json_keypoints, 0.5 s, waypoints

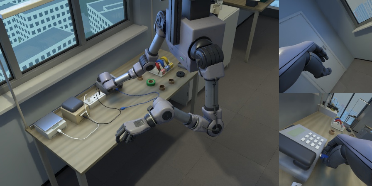R 304 -535 44, 3 -23 -97, -93 -37 6, 9, tips 12 36 123, 22 60 125, 5 60 125, -12 43 56, -28 40 50. L 494 314 407, 51 0 -86, -86 -1 -51, 29, tips 15 -25 124, 22 -69 125, 5 -69 125, -11 -40 66, -27 -38 59. Base. Camera 693 1142 1339, -25 -74 -62, -93 36 -4
{"right": {"points": [301.1, -507.1, 160.7, 317.3, -529.7, 43.1, 290.9, -540.2, 45.0], "thumb": [11.7, 36.5, 123.4], "index": [21.6, 59.9, 124.6], "middle": [5.0, 60.2, 125.0], "ring": [-11.8, 42.9, 55.9], "little": [-27.7, 40.1, 50.3]}, "left": {"points": [432.7, 314.1, 510.2, 473.0, 313.4, 394.5, 515.0, 313.7, 419.5], "thumb": [14.9, -24.8, 124.2], "index": [22.4, -68.7, 125.3], "middle": [5.0, -68.6, 125.3], "ring": [-11.3, -39.9, 65.8], "little": [-27.1, -37.9, 59.5]}, "base": [0.0, 0.0, 0.000]}

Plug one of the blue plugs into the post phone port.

{"right": {"points": [309.4, -517.6, 165.6, 323.1, -543.2, 48.8, 304.7, -551.0, 50.0], "thumb": [19.3, 70.5, 105.9], "index": [20.6, 42.2, 117.7], "middle": [5.0, 42.3, 115.8], "ring": [-11.6, 42.1, 55.6], "little": [-27.3, 39.4, 50.9]}, "left": {"points": [434.0, 311.9, 510.1, 474.5, 310.9, 394.5, 516.4, 311.3, 419.5], "thumb": [14.9, -24.6, 124.3], "index": [22.4, -68.9, 125.1], "middle": [5.0, -68.8, 125.3], "ring": [-11.6, -40.0, 65.6], "little": [-27.3, -37.5, 59.2]}, "base": [0.0, -0.1, 0.000]}
